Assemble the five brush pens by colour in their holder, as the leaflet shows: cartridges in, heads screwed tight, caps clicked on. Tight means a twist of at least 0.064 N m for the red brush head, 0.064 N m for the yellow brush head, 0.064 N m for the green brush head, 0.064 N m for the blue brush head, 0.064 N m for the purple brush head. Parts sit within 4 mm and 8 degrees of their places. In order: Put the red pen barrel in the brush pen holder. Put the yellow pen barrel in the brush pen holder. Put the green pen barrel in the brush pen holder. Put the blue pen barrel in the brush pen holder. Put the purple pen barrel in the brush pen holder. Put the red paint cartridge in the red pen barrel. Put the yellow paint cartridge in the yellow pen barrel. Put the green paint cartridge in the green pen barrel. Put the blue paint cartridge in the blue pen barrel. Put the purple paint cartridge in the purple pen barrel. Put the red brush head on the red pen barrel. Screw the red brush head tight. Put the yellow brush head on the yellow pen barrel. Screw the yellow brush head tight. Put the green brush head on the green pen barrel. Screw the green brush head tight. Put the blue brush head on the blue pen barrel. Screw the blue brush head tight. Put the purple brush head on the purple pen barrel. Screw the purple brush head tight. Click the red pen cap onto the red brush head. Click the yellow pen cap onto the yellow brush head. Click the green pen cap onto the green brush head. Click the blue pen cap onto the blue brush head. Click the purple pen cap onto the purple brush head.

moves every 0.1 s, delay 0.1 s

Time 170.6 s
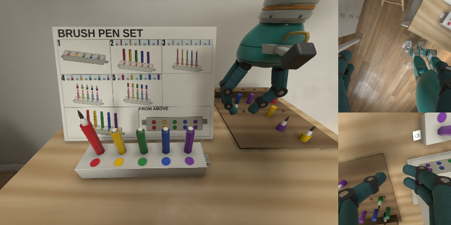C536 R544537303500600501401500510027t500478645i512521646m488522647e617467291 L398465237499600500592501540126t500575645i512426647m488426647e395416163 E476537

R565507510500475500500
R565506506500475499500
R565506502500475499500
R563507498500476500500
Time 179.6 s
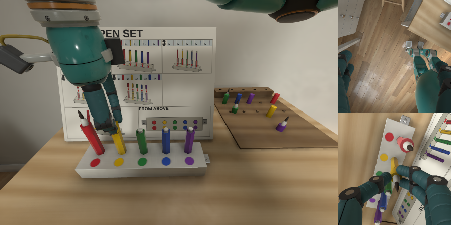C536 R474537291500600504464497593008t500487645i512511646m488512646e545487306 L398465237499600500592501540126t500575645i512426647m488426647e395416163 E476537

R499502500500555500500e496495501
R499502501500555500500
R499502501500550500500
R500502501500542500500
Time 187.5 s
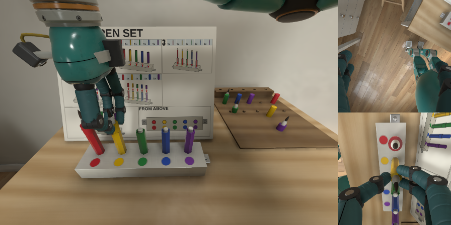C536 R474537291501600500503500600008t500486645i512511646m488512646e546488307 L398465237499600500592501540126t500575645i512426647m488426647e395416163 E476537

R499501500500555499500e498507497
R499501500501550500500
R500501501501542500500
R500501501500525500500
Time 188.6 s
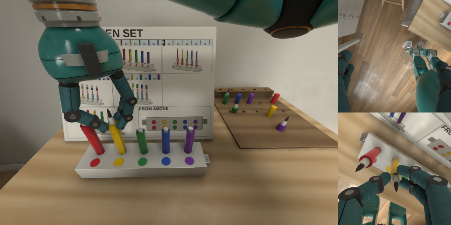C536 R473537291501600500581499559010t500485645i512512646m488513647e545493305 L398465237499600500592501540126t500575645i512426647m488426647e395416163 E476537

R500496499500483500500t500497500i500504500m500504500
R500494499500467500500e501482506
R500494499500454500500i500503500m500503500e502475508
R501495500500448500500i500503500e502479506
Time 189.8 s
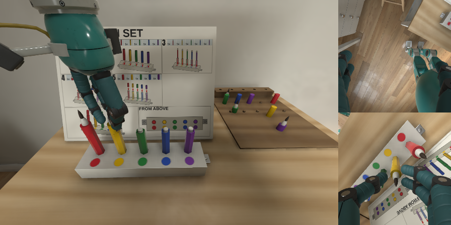C536 R474535291501600500421501561021t500480645i512518646m488518647e546480308 L398465237499600500592501540126t500575645i512426647m488426647e395416163 E476537

R500500501500445501500
R500500501500446500500
R500500501500445500500
R499500501499445500500
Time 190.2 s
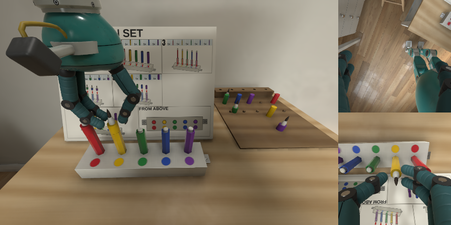C536 R474535291501600500401501485021t500480645i512518646m488518647e546477309 L398465237499600500592501540126t500575645i512426647m488426647e395416163 E476537

R499500501500445500500
R499500501500445500500
R499500501500445500500
R499500501500446500500
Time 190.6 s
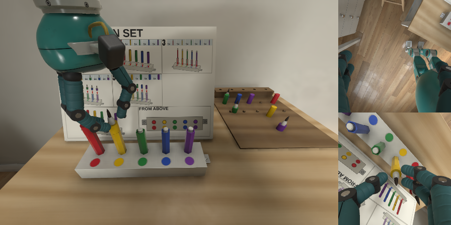C536 R474535292501600500444500417021t500480645i512518646m488518647e546475309 L398465237499600500592501540126t500575645i512426647m488426647e395416163 E476537

R499500500500445500500e499493500
R499500500500445500500
R499500500500446500500
R499501499499445500500
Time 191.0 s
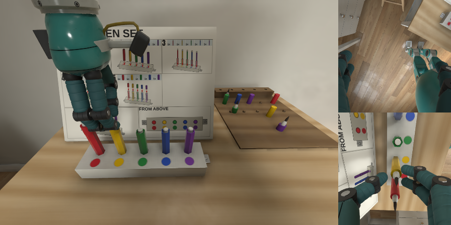C536 R474535292501600500521500402021t500480645i512518646m488518647e546473309 L398465237499600500592501540126t500575645i512426647m488426647e395415163 E476537

R499501499500445500500
R499503499500445500500
R499505499500450500500
R500507500500458500500
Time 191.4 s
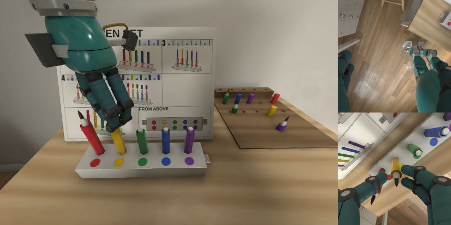C536 R473535292501600500585499448021t500480645i512518646m488518647e545472309 L398465237499600500592501540126t500575645i512426647m488426647e395416163 E476537

R500505500500476500500
hold
hold
R500500500500500500500
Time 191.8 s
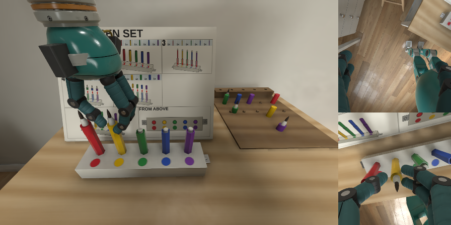C536 R473537292501600500599499485021t500480645i512518646m488518647e545473309 L398465237499600500592501540126t500575645i512426647m488426647e395416163 E476537

hold
Rt500503500i500496500m500495499
Rt500504500m500494499
Rt500504500i500495500m500495500
Rt500504500i500495500m500496500
Rt500499500i500495500m500501500
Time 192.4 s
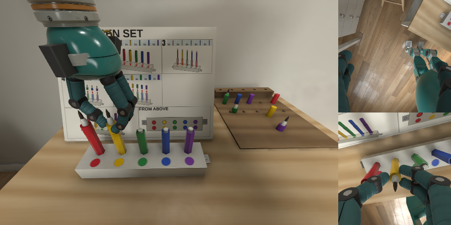C536 R473537292501600500599499485014t500483645i512514646m488514647e545473309 L398465237499600500592501540126t500575645i512426647m488426647e395416163 E476537

Ri500495500
Rt500506498i500497498m500495498
Rt500513495i500495497m500491497
R500500500500503500500t500509497i500498498m500494498e501497501
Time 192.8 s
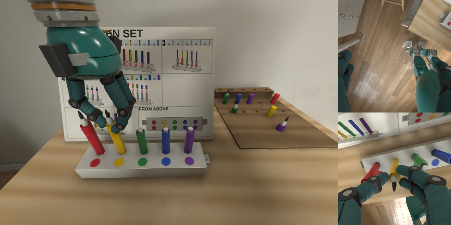C536 R473537292501600500599499485012t500483645i512511647m488513646e545473309 L398465237499600500592501540126t500575645i512426647m488426647e395416163 E476537

R500500500500517500500t500508497i500495498m500493498e501498501
R500501500500533500500t500509496i500493497m500492497
R501501501500545500500t500510496m500491497
R501501501500551500500
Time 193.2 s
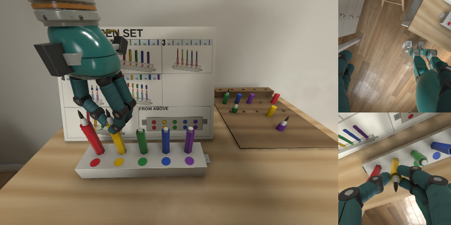C536 R473537292501600500592499461010t500486645i512511646m488513646e545473309 L398465237499600500592501540126t500575645i512426647m488426647e395416163 E476537

R501500501500554500500t500511496i500492497m500490496
R501500501500555500500t500512495i500491497m500489496
R501501501501556500500t500513494i500490496m500488495e501502500
R501500500501555500500t500514494m500487495
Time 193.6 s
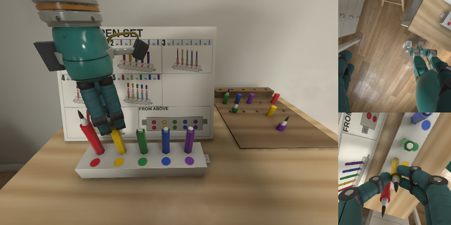C536 R474537292501600499538499407009t500486645i512511646m488513646e546475309 L398465237499600500592501540126t500575645i512426647m488426647e395416163 E476537

R501500500500555500500i500490496
R501500500500555500500
R501500500500555499500
R501501500500555499500
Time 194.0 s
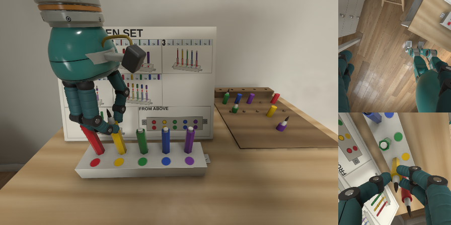C536 R474537292501600500459500409009t500486645i512511646m488512646e546477309 L398465237499600500592501540126t500575645i512426647m488426647e395416163 E476537

R500501499500555500500
R500500499500555500500
R500500499500555500500e500504499
R500501499501555500500
